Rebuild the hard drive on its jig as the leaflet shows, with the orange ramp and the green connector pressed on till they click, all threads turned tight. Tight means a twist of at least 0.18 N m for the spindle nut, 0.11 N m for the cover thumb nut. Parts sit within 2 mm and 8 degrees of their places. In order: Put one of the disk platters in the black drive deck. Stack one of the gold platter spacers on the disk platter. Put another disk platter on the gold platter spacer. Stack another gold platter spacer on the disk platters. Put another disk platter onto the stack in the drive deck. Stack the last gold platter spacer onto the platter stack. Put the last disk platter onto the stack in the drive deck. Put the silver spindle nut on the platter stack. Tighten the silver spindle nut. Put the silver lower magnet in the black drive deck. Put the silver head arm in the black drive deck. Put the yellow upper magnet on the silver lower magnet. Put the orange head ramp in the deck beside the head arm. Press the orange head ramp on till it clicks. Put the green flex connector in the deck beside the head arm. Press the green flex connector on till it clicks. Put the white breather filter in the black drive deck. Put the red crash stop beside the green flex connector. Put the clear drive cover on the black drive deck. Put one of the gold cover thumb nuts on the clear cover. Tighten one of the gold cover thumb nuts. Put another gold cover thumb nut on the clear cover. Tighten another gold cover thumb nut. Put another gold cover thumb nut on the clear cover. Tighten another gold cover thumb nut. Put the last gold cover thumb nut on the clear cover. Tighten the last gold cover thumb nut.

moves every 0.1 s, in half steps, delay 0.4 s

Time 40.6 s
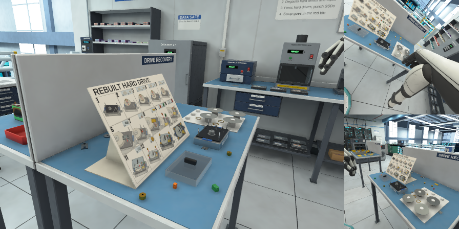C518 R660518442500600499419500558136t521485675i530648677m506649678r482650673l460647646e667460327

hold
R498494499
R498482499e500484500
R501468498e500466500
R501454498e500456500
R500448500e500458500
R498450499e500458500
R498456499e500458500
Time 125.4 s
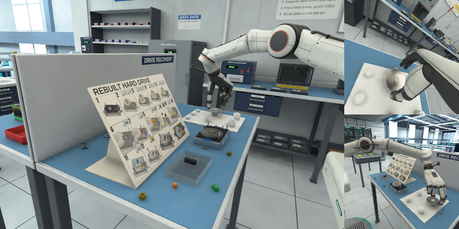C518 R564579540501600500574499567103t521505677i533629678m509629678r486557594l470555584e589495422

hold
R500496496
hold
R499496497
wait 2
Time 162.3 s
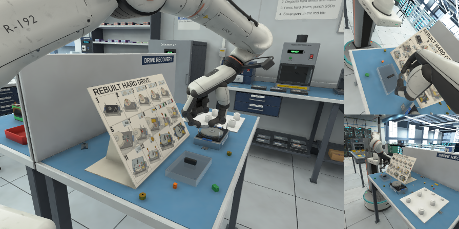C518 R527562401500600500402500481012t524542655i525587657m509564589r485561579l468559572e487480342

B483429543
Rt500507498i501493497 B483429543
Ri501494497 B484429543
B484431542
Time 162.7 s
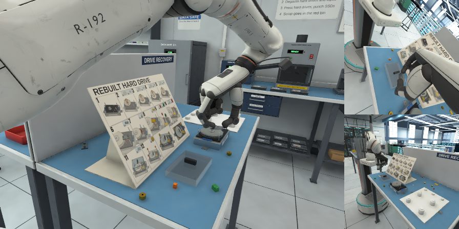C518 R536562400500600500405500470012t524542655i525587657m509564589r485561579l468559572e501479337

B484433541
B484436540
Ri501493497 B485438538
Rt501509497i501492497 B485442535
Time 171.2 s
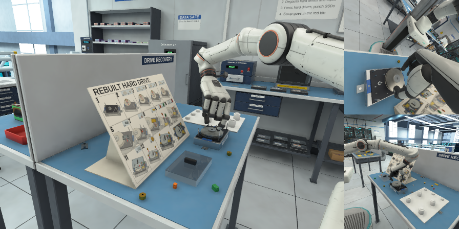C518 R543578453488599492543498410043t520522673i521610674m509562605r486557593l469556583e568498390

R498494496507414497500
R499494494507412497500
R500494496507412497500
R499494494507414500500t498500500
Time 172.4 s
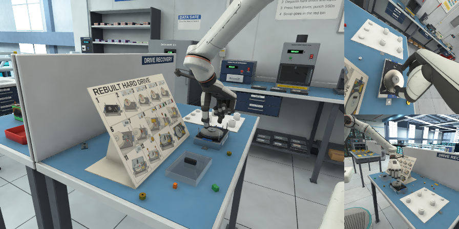C518 R544576453504600499568498573042t520524673i521611674m509562605r486557594l470556584e566453356

R502498497
hold
R501498498502500501500
R501498498
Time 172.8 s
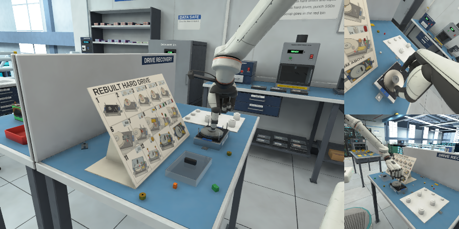C518 R544575453501600502517498598042t520524673i521611674m509562605r486557594l470556584e577445347

hold
hold
Rt501500501i503497501
Rt503502503
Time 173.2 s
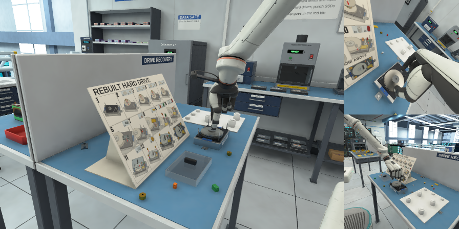C518 R544575452500600503515497599042t520524673i521611674m509562605r486557594l470556584e578444346

Rt503502503i503497501
Rt502502503i503496501
Rt501504502
Rt499506502i502496501
Rt497509501i502496501
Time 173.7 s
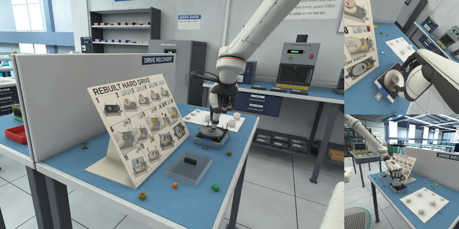C518 R544575452500600503515497599040t522524675i524609675m509562605r486557594l470556584e578444346

Rt497511500i503496501
Rt499512500i503496501
Rt500512499i502496501
Rt501511499i501496501
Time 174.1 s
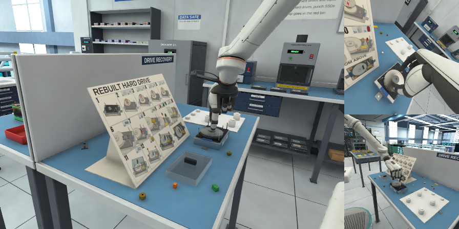C518 R544575452500600503515497599032t522529677i527604677m509562605r486557594l470556584e578444346

Rt501507499i501496500
R501500498i500496501
R501506498t500501500i500496500
R501512498i500496500
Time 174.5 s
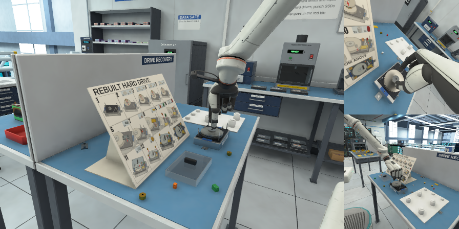C518 R544575452500600503515497599015t521544677i530599678m509562605r486557594l470556584e578444346

R501516498i500496500
R501516498i500496500
R503516499i499496500
R501516498500506500500i499496500
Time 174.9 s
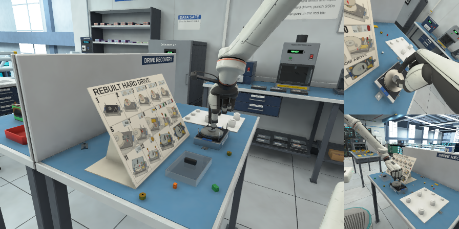C518 R544576452500600503515497599008t521549676i531594679m509562605r486557594l470556584e578444346

R501510498500540500500i500495500
R501508498500574500500t500499500i500495499
R498508499501590498500t502499501i500494499
R497508498499596497500t504499501i499493498
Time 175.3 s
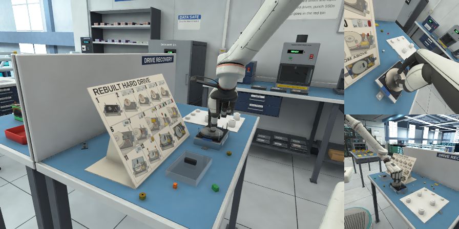C518 R544580453499600503517497599005t521549676i530589679m509562605r486557594l470556584e577446349

R495508497498598499500t507501501
R496510495498600499500t509502500
R498510496497602498500t509503500i500501500
R497510498497600498500i501505501
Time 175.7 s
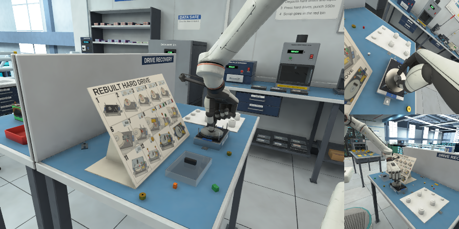C518 R544580453501600503571497570003t519548677i530583678m509562605r486557594l470556584e567453355

R497510501497600501500
R499510502497602501500
R502510501497600501500t494499500i500502501
R501510498497602501500t489498499
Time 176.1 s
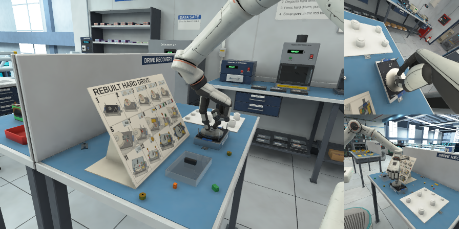C518 R543580452503600502600496503002t526549677i529582677m509562605r486557594l470556584e558468368

R501508498498592503500t488497499i499501501
R499498497498556503500t488497498
R499490494498508503500t493499498i499502501
R499490494498456503500t501501500
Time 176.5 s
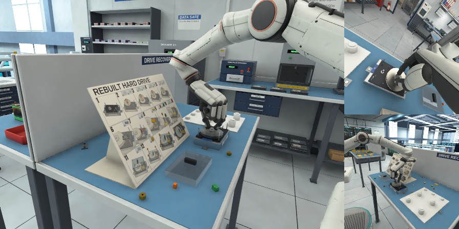C518 R543580453505600500575496434002t523549677i530583677m509562605r486557594l470556584e558491383

R501490494499418502500t507502501i500501500
R501494494500404500500t508502502i501500500
R501494494502402501500t505501501
R502496497503402499500
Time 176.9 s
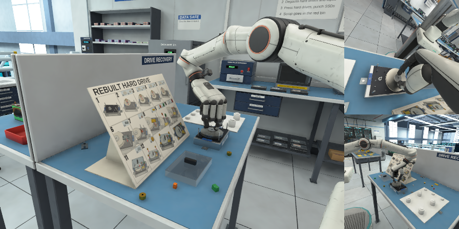C518 R543579453504600498562496422005t512546675i529585678m509562605r486557594l470556584e560497386

R502494497501400498500
R503496495501400498500
R502496497503402499500
R504496498502404501500
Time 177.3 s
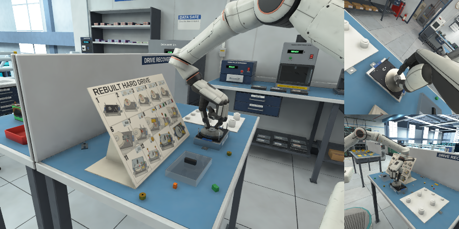C518 R543579452503600500598497480004t520548677i530585679m509562605r486557594l470556584e557477374

R504496498502406501500
R506496499502406501500
R504496498502408501500
R503498499502414501500
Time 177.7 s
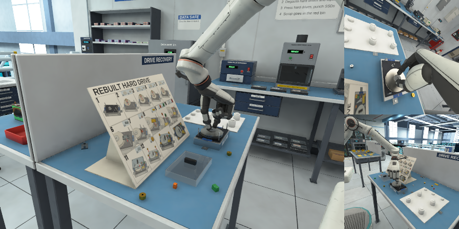C518 R543579452503600502585497553004t521548677i530585679m509562605r486557594l470556584e562458360

R504508498502446501500
R504514498502488501500
R500512500502536501500t501500500
R500510500502574501500t502501500i500499500
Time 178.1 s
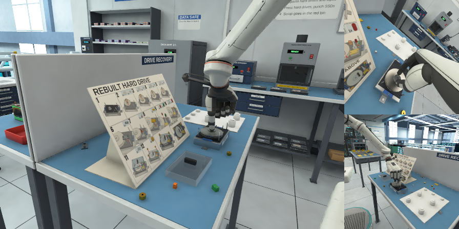C518 R544579453501600502531498595004t521548677i530585679m509562605r486557594l470556584e573447350

R499510497500592500500i500500499
R499510497498598499500t505503499i500502499
R498510499498598499500t506504499i500503500
R497508498499600497500t507505499
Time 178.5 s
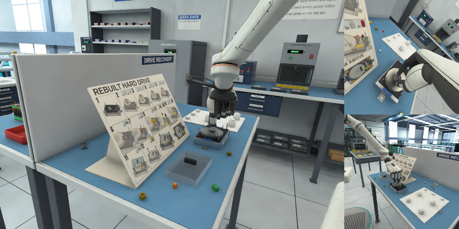C518 R544580453500600503533497594004t520548677i530584678m509562605r486557594l470556584e575447350

R498508499499602497500i499499500
R498508499498602499500t499500500i500497500
R500508500496600500500t496499501i500496500
R502508501496600500500t494499501i501496500
